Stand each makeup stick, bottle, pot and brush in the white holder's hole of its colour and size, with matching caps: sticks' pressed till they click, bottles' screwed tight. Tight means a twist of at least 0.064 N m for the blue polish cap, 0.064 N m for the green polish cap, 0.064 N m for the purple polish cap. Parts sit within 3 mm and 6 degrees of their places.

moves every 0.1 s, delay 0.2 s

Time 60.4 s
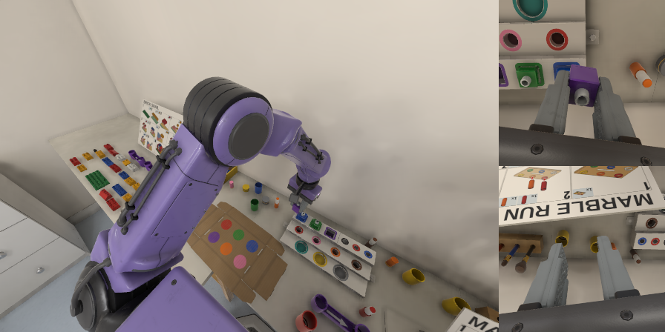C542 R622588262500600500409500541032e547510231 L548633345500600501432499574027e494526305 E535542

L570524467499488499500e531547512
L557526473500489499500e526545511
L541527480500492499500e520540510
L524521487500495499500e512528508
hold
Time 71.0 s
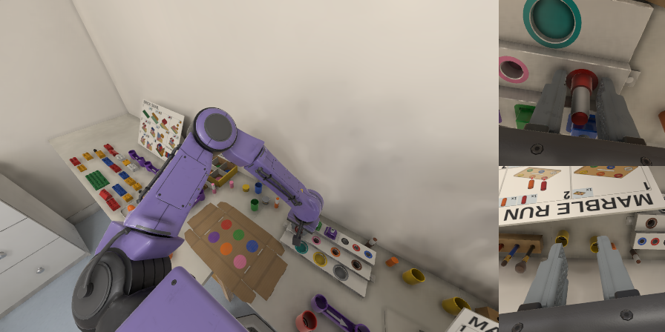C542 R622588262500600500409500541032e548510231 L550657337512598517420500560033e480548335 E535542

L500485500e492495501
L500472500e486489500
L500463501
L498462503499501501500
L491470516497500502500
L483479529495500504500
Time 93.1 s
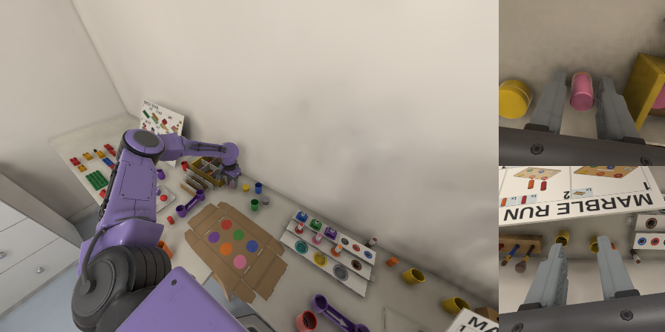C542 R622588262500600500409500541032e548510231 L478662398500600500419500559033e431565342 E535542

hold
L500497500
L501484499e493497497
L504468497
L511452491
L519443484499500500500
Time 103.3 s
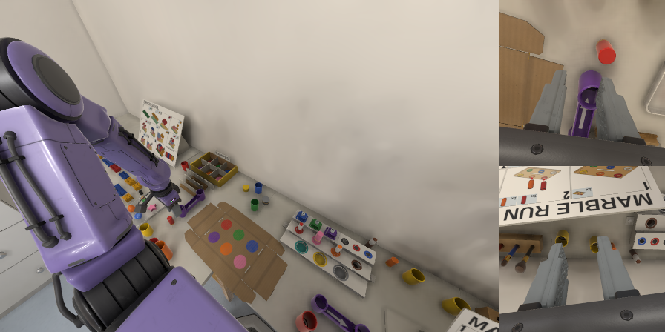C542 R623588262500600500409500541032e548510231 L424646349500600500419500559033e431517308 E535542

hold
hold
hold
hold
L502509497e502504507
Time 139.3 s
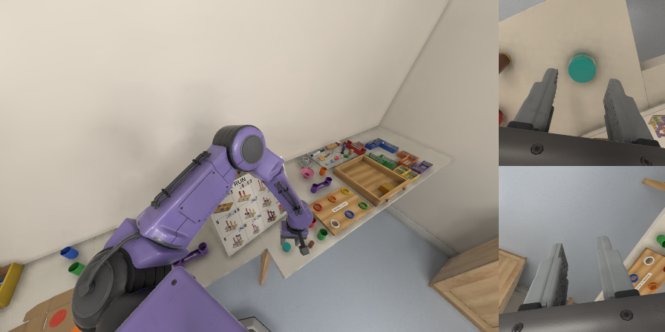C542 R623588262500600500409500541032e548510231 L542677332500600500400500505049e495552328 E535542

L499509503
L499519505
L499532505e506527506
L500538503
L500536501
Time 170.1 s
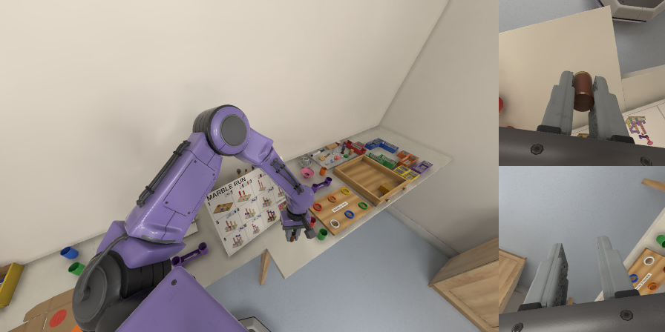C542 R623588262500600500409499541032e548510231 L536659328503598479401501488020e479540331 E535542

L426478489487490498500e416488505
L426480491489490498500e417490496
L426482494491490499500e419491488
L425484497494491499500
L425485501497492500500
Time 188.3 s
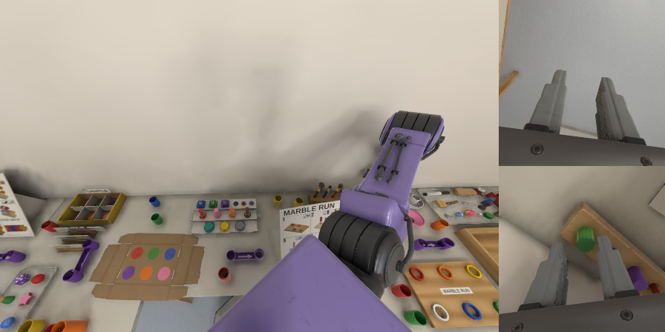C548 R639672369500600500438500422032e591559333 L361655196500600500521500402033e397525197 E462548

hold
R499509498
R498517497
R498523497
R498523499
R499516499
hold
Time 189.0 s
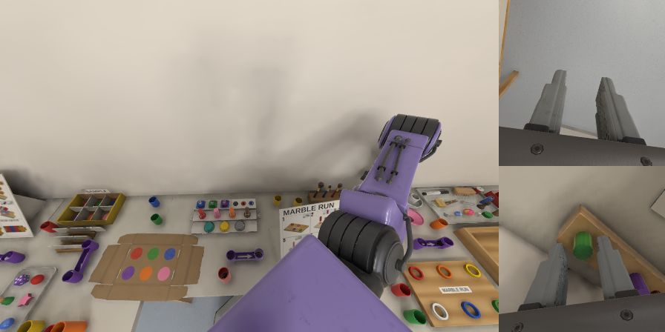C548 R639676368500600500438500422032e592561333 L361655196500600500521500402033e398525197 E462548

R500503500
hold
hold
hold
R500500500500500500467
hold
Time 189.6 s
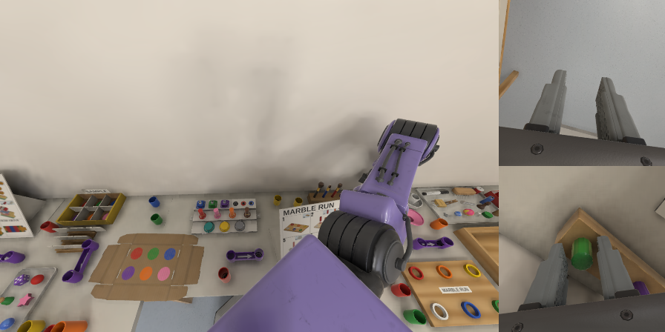C548 R639680368500600500438500422032e593564332 L361655196500600500521500402033e398525197 E462548

hold
R500500500
R500493500
R500481500
R496466499500499500500
R490452495500498500500
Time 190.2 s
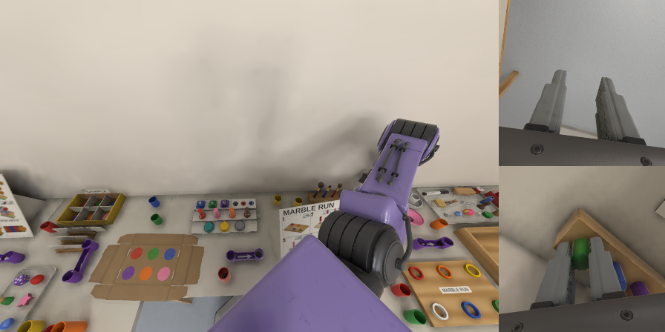C548 R639679368500600500438500422019e593564332 L361655196500600500521500402033e397525197 E462548

R478446490500496500500
R465445483500494500500
R452451479500493500500e461439493
R442459476499492501500
R434468476499491501500
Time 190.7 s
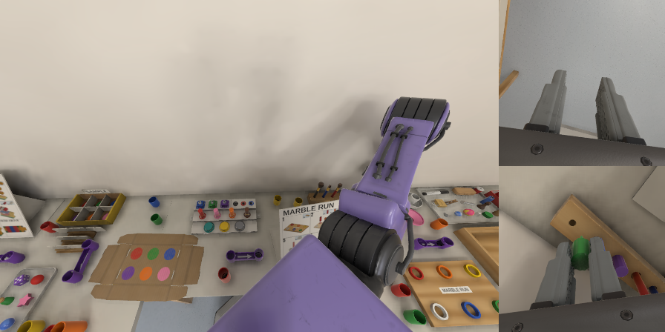C548 R634664366501600501441501420019e585549332 L361655196500600500521500402033e397525197 E462548

R429475478499490501500
R425482480499489501500
R423487482499489501500
R422492485499488501500
R421496488499487500500
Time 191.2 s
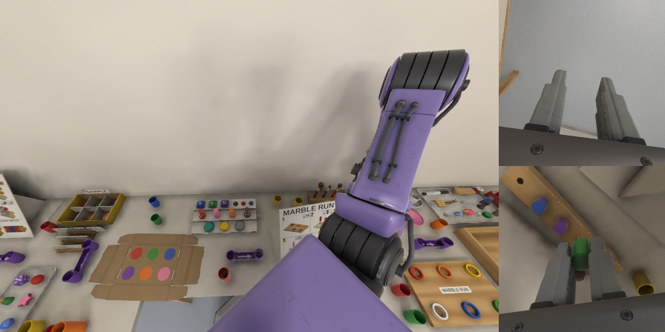C548 R610651358501600501450501413019e570529328 L361655196500600500521500402033e397525197 E462548

R421500491499487500500e458484493
R421502492499486500500e458489495
R421505494500486501500e459492496
R421506496500486501500e460495497
R421508498500486501500
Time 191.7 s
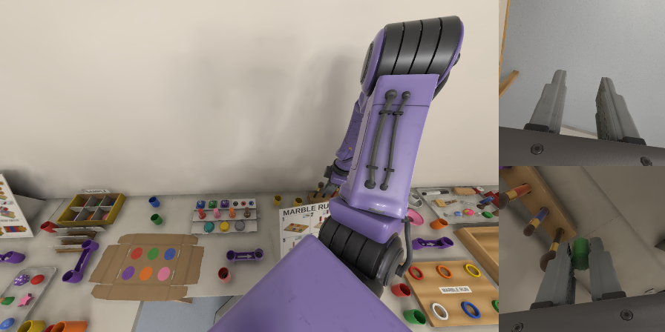C548 R581649354501600500464501407019e555520324 L361655196500600500521500402033e397525197 E462548

R421508500500486501500
R421509501499486501500
R421510502500486501500
R421511502500486501500
R420511502500486501500
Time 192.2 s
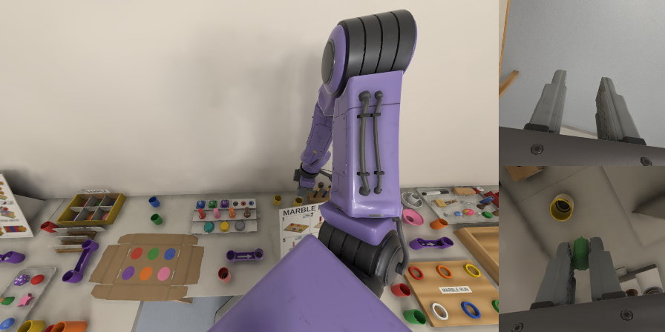C548 R552652354501600500482501402019e538519323 L361655196500600500521500402033e397525197 E462548

R420511503500487501500
R420511503499487501500e449516490
R420510503499487501500
R419510503500487501500
R419510503500488501500
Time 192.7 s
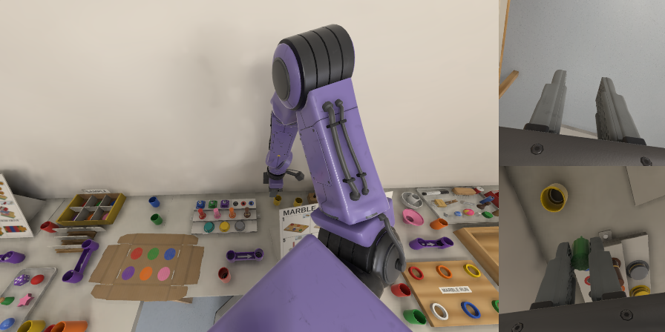C548 R520656355501600500501500400019e516525320 L361655196500600500521500402033e398525197 E462548

R419510503500488501500
R419509502500489501500
R419509502500489501500e467524490
R419508500499490501500e475524496
R419508500499491501500e481524502
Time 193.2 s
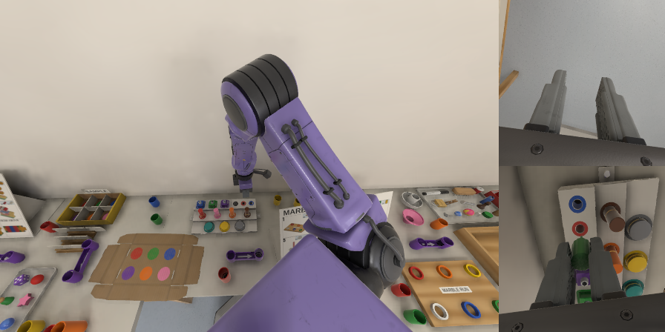C548 R490659356501600500516500401019e500533314 L361655196500600500521500402033e398525197 E462548

R425507499500493501500e487524507
R435508499500494501500e490524510
R451507499e494519509
R470504500e497513507
hold
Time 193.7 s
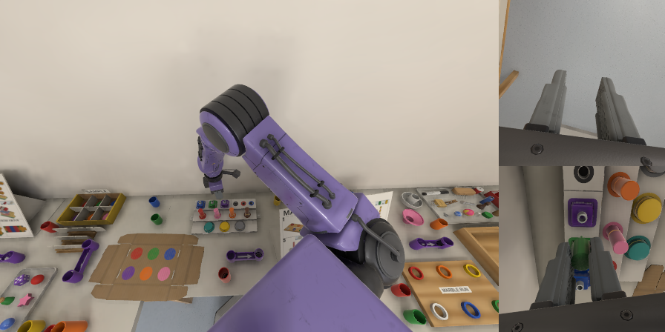C548 R462662356501600500527500404019e494542316 L361655196500600500521500402033e398525197 E462548

hold
R499500500
hold
hold
R499502500500499500500
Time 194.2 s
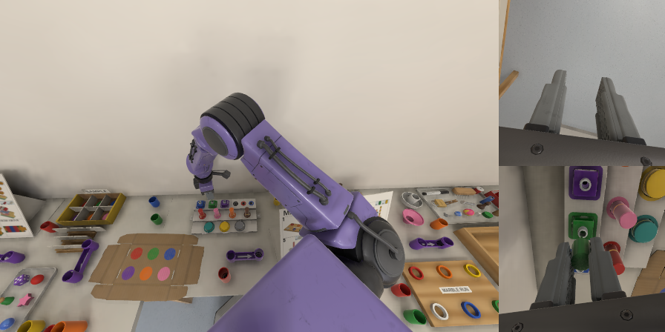C548 R457663356500600500528500404019e494544317 L361655196500600500521500402033e398525197 E462548

R499505499e500503503
R499509499e501506506
R499514499e501509508
R500520500e499514509
R500525500
R500525500
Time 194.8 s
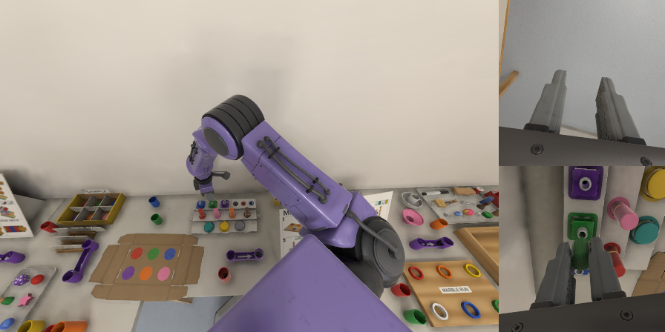C548 R456666356500600500528500404019e494546319 L361655196500600500521500402033e398525197 E462548

R500522500501503500500
R500515500501521500500
R500508500501541500500e494507496
R500503500500558500500e496503496
R500501500500566500500e499501499
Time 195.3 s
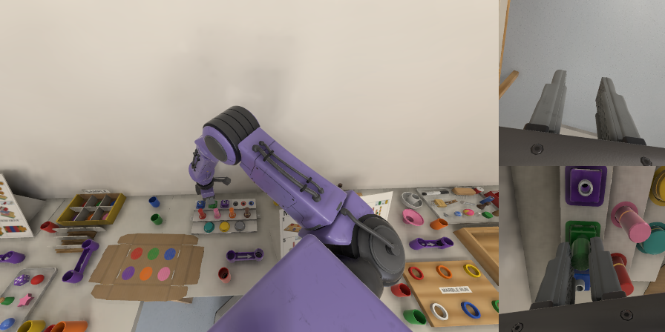C548 R456674356500600500520500402019e492552320 L361655196500600500521500402033e397525197 E462548

R500501500500569500500e499501499
R500501500500571500500e500500500
R500501500500571500500e501500501
R500500500500571500500e500500500
R500500500500571500500e500500500
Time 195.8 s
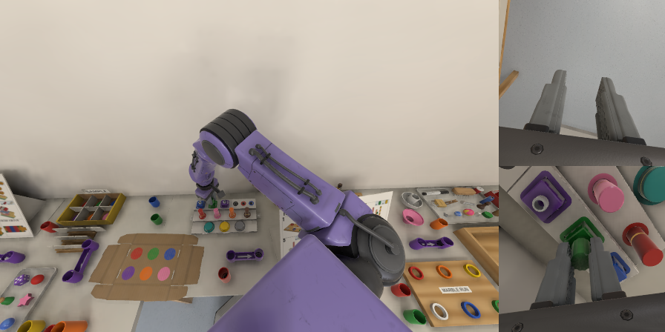C548 R456674356500600500446500416019e491552319 L361655196500600500521500402033e397525197 E462548

R500500500500571500500e500500499
R501500500500571500500e500500500
R501500500500571500500e500500500
R500500500500571500500e500499499
R500500500500572500500e500500500
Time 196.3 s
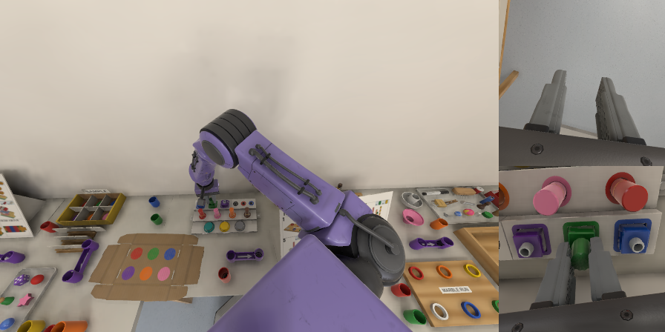C548 R456674356500600500400500492019e491552319 L361655196500600500521500402033e398525197 E462548

R500500500500571500500e501499500
R500500500501571500500e500499499
R500500500501571500500e500499499
R500500500501568500500e500499499
R500500500500551501500
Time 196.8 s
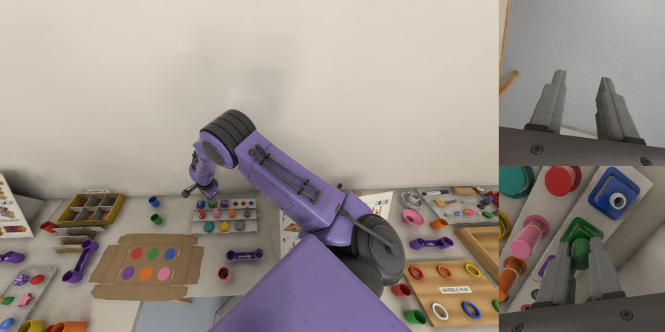C548 R456675356500600500434500575019e491553319 L361655196500600500521500402033e398525197 E462548

R500499500500531501500
hold
hold
hold
hold
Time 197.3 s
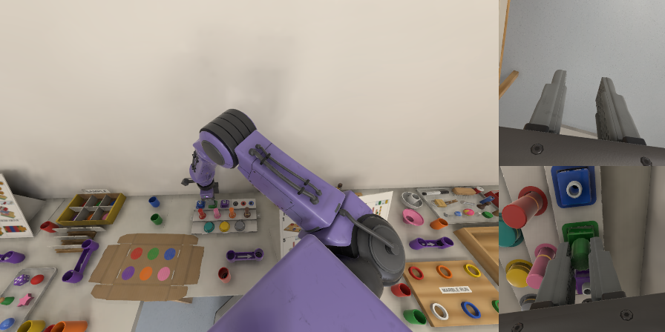C548 R456675356500600500490500600019e491552319 L361655196500600500521500402033e398525197 E462548

R499500500500500500510
hold
hold
hold
R501500500500497500500
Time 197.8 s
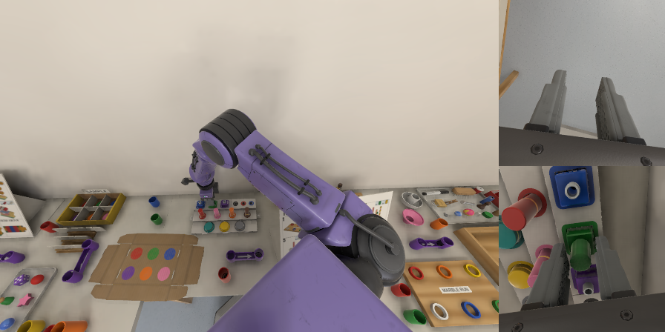C548 R456674356500600500492500600029e491552319 L361655196500600500521500402033e398525197 E462548

R501500500500480500500
R501500500500459500500
R500500500500442500500
R500500500500434500500
R500500500500431500500
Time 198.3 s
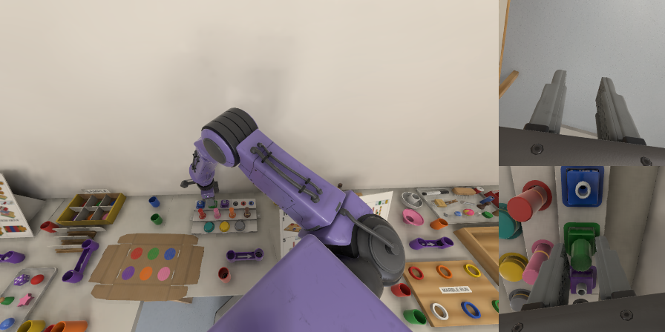C548 R456674356500600500462500592029e493552321 L361655196500600500521500402033e398525197 E462548

R500500500500430500500
R500500500500429500500e519503521
R500500500500429500500
R500500500500429500500
R500500501500429500500
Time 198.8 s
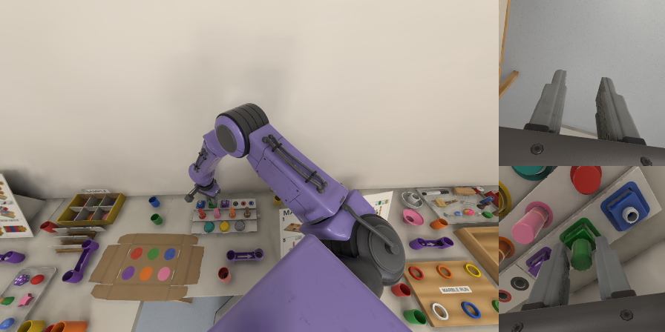C548 R456675356500600500406500535029e497552326 L361655196500600500521500402033e398525197 E462548

R500500500500429500500
R500500500500429500500
R500500500500429500500
R500499500500429500500e521510518
R500499500500429500500
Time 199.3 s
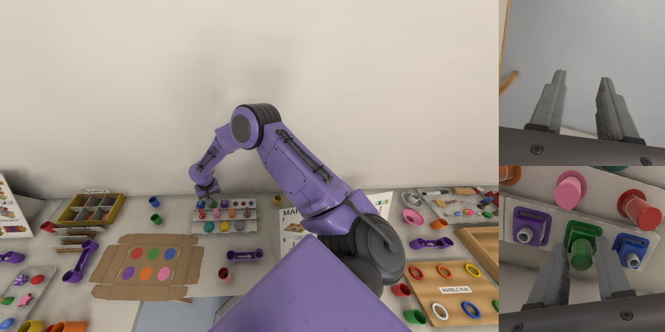C548 R456675356500600500416500445029e504554333 L361655196500600500521500402033e398525197 E462548

R500500500500429500500
R500500500500429500500
R500500500500433500500
R500500500500450500500
R500500500500470500500
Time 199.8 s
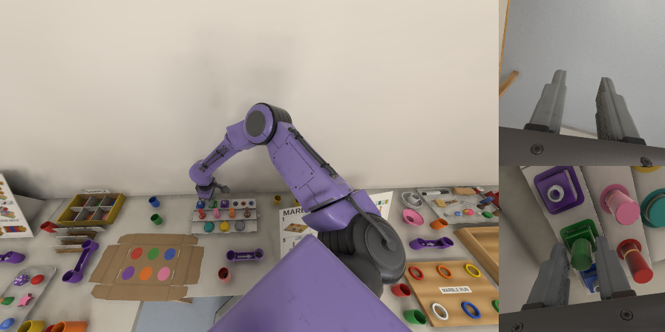C548 R456675356500600500502500400029e513559340 L361655196500600500521500402033e397525197 E462548

hold
hold
hold
hold
R500500500500500500482
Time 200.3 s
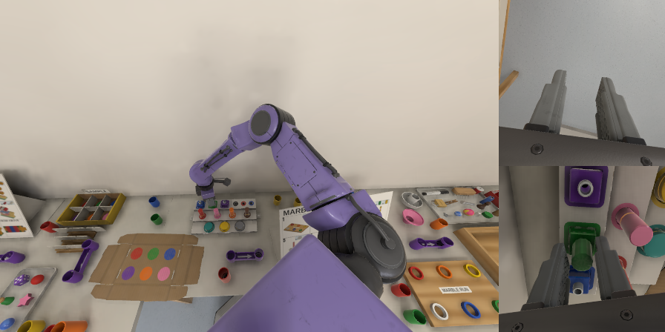C548 R456675356500600500528500404029e514561342 L361655196500600500521500402033e398525197 E462548

hold
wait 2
R500500500500502500500
R500500500500508500500e502501501
R500501500500518500500
R500501500500536500500
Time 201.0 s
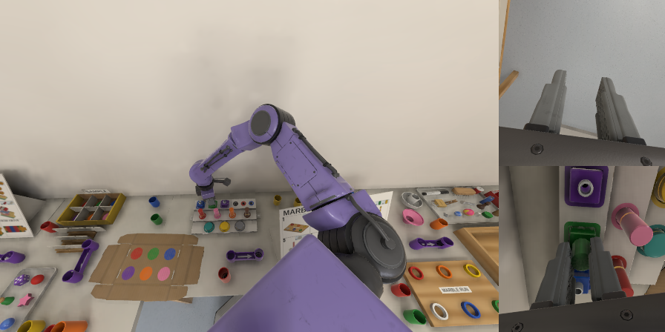C548 R456675356500600500528500404019e514561342 L361655196500600500521500402033e397525197 E462548

R500501500500554500500
R500501500500567500500
R501501500500573500500
R501501500500575500500
R501501500500576500500e481490484
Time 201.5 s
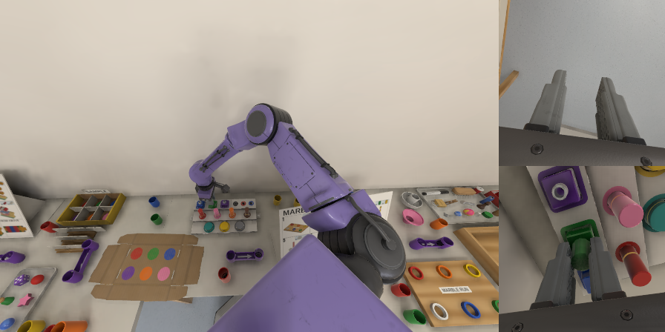C548 R456675356500600500472500404019e509557338 L361655196500600500521500402033e397525197 E462548

R501501500500577500500
R501501500500577500500
R500500500500577500500
R500500500500576500500
R500500500500576500500
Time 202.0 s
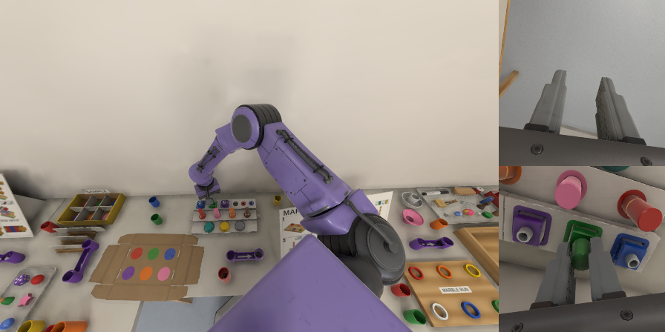C548 R456675356500600500408500462019e504554333 L361655196500600500521500402033e397525197 E462548

R500500500500576500500
R500500500500577500500e483498482
R500500501500577500500
R500500501501577500500
R500500501501573500500
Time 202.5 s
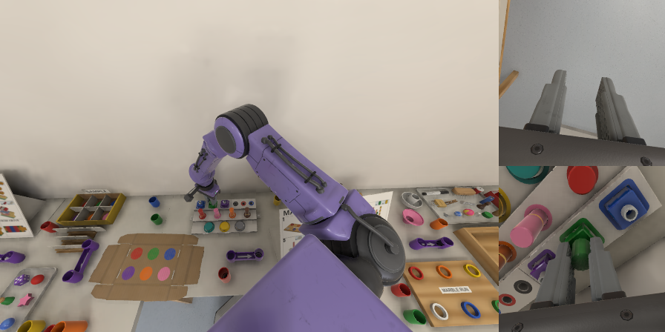C548 R456675356500600500424500565019e495553324 L361656196500600500521500402033e397525197 E462548

R500500500501554500500
R500499500500532500500
R500499501500514500500
hold
hold
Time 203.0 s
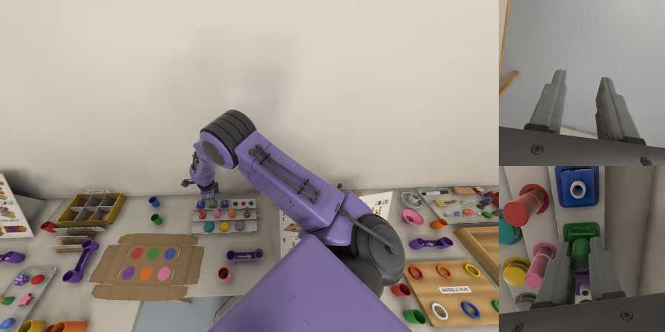C548 R456675356500600500489500599019e491553319 L361656196500600500521500402033e397525197 E462548

R500500500
R500500500501500500510
hold
hold
R500500500500500500500
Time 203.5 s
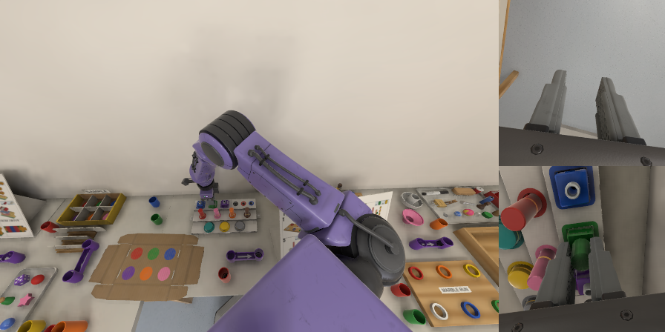C548 R456675356500600500492500600029e491553319 L361656196500600500521500402033e397525197 E462548

R500500500500497500500
R500500500500479500500
R500500500500459500500
R500500500500442500500
R500500500499434500500e517500520
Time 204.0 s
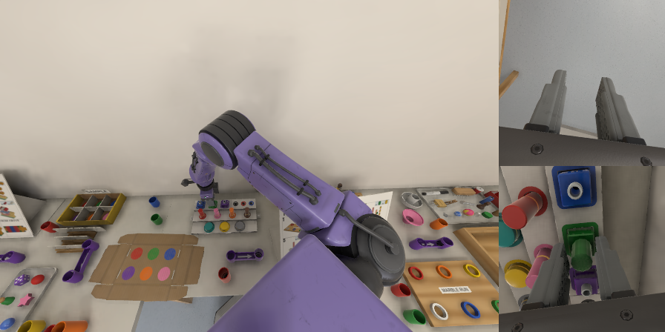C548 R456675356500600501483499599029e491553319 L361656196500600500521500402033e397525197 E462548

R501500500499431500500
R500500500500430500500
R500500500500429500500
R500500500500429500500
R500500500500429500500
